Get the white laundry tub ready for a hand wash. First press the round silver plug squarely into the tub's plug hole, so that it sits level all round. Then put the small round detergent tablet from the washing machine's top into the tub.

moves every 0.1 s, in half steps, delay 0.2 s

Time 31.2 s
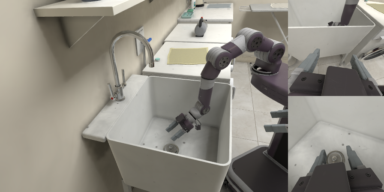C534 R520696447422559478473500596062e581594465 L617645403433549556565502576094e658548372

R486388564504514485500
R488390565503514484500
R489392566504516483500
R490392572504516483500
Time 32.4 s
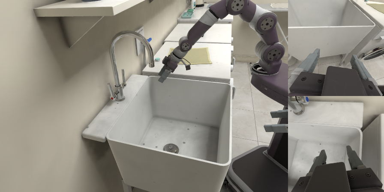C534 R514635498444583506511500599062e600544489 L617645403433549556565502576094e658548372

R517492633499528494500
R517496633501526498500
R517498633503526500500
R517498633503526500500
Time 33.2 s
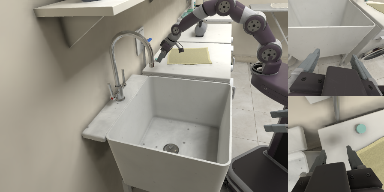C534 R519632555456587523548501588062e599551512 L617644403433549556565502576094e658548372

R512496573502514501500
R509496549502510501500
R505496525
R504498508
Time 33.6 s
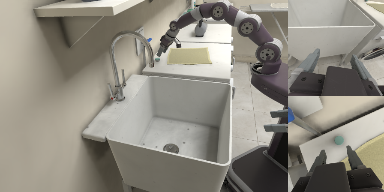C534 R521632577460587529559501581062e597559523 L617644403433549556565502576094e658548372

hold
R503496500
R500500500
R488520505
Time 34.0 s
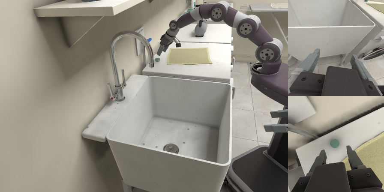C534 R521632579460587530560500580062e597559523 L617645403433549556565502576094e658548372

R474542512
R472550515
R476544514
R487530510
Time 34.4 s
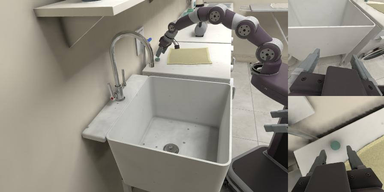C534 R518637581460587530560500580062e595564525 L617644403433549556565502576094e658548372

R493518505
R497506503
hold
hold
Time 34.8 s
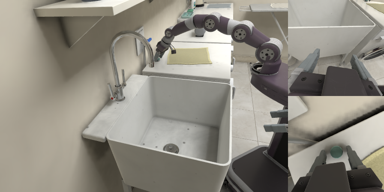C534 R514644583460587530560500580062e591573527 L617644403433549556565502576094e658548372

R504498498500500500470
hold
R503496500
hold
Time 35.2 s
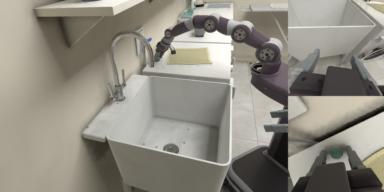C534 R514645583460587530560500580044e591574528 L617645403433549556565502576094e658548372

hold
R501496498500500500493
R501496498500500500504
hold
R503498500
hold
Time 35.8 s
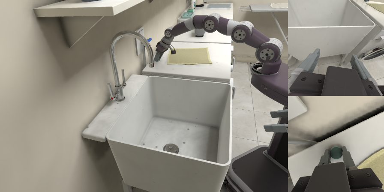C534 R514645584460587530560500580037e591574528 L617645403433549556565502576094e658548372

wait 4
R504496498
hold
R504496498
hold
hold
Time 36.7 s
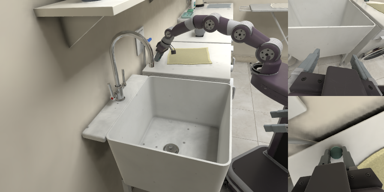C534 R514645584460587530560500580037e591573528 L617645403433549556565502576094e658548372

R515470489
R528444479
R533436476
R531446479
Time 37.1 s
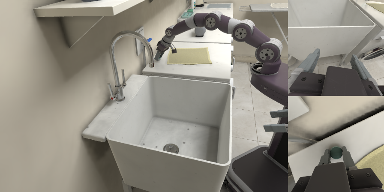C534 R516641582460587530560500580037e592571527 L616645403434549556565502576094e658548372

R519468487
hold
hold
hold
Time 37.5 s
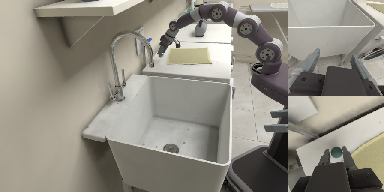C534 R521632579460587530560500580038e597559523 L617644403433549556565502576094e658548372

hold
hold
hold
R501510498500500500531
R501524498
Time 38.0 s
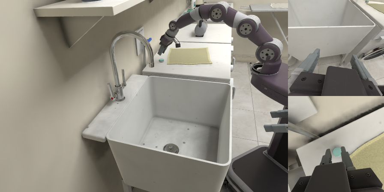C534 R521632579460587530560500580031e597559523 L617644403433549556565502576094e658548372

R503530497
R503532497502498501500
R503532497
R503530500
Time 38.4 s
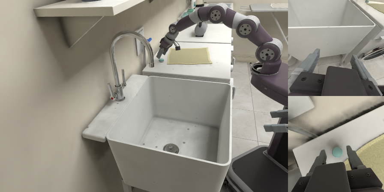C534 R520638578460587530560500580062e596561524 L617644403433549556565502576094e658548372

R503522500
R503514500
R503508497
hold
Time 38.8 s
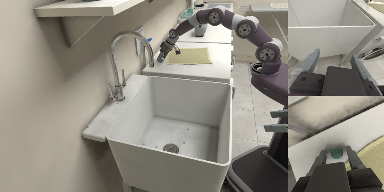C534 R521644579460586530559500581062e595564524 L617644403433549556565502576094e658548372

hold
R503496500
R503496500500500500470
hold
hold
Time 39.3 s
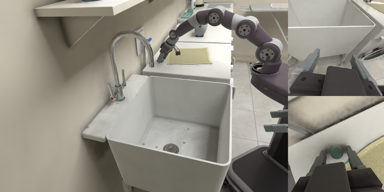C534 R521645578460586530559500581062e595565524 L617645403433549556565502576094e658548372

hold
hold
R501498498500500500492
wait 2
R509470495
R515444492
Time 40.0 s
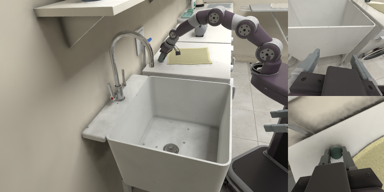C534 R521645578460587530559500581037e595565524 L617644403433549556565502576094e658548372

R517434488
R515444489
R508466494
R504488498
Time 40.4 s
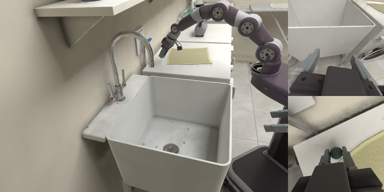C534 R523634576459586530559500581037e598558522 L617645403433549556565502576094e658548372

hold
hold
R496492473500496500500
R490488443500490500500
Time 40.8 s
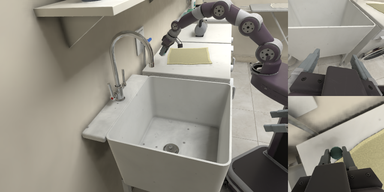C534 R524632576460587530559500581037e599556521 L617644403434549556565502576094e658548372

R482484412500484500500
R477484390500480500500
R473482379500478500500
R473482373497476500500
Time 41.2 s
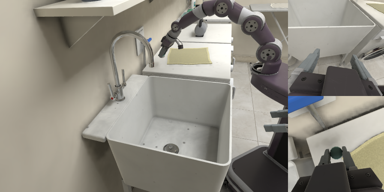C534 R520629559457586526550499586037e600550513 L617645403433549556565502576094e658548372

R474486372497474500500
R476492373497474500500
R477504371500474500500
R478516373500474500500
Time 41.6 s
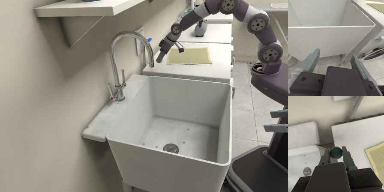C534 R515627535453586518536499593037e600546504 L616645403433549556565502576094e658548372

R483534377497474500500
R488552383497476500500
R493570393499478502500
R497584404499480502500
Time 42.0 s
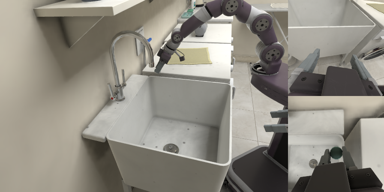C534 R510633508451587509518499598037e598546494 L617645403433549556565502576094e658548372

R501596418499482502500
R506604430499484502500
R509612440498488499500
R511614446498490499500
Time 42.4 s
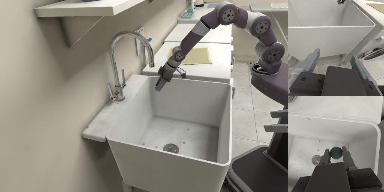C534 R510655487450587502503499600037e589557485 L617645403433549556565502576094e658548372

R512616448499490502500
R514616449500490503500
R512618451500490503500
R511616452500490500500e459590471 Le502500501
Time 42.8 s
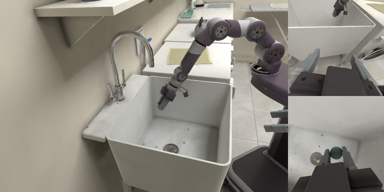C534 R512681476450587498495500600037e580574480 L617645403433549556565502576094e658548372

R513616459500490500500
R511612468499494502500
R508594481499496502500
R505570491
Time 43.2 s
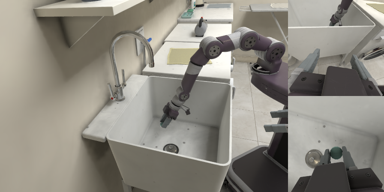C534 R513703468451587495489500599037e575589476 L617645403433549556565502576094e658548372

R503548497
R502532501
R502520501
R502512501
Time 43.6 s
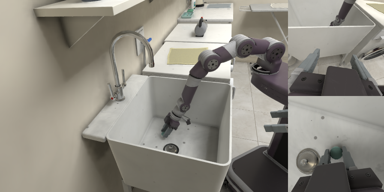C534 R514718466451587494488500599037e574606474 L617645403433549556565502576094e659548372

hold
hold
hold
hold
R503500500500500500525
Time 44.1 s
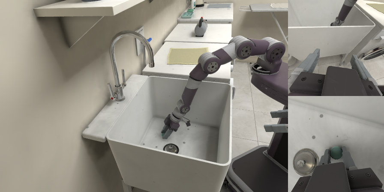C534 R514720466450587494488500599037e574608474 L617645403433549556565502576094e658548372

hold
hold
hold
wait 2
R500498500
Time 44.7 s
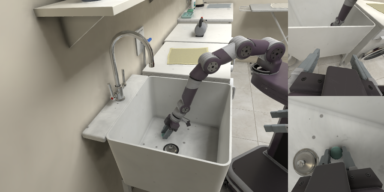C534 R514720466450586494488500599037e574608474 L617645403433549556565502576094e658548372

hold
R502482501
R503456500
R504422498
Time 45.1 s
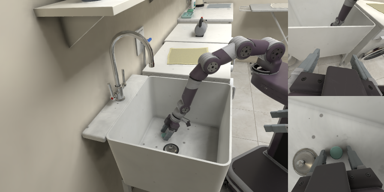C534 R514720466450587494488500599062e574608474 L617645403433549556565502576094e659548372

R510394498
R513374497
R518368497500498500500
R521366497
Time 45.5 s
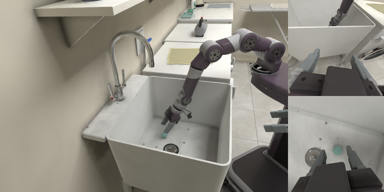C534 R516698466450586494488500599062e576586474 L617645403434549556565502576094e658548372

R521368497501498498500
R522368495
R522366495500498497500
R521374497e576420509 Le498500499
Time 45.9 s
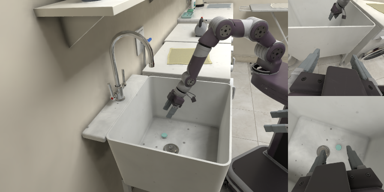C534 R520673465450586494487500599062e583566475 L617645403434549556565502576094e658548372

R520388498500498500500e573436506
R517408498e556448505
R510430498e537462502
R506460499e520480501
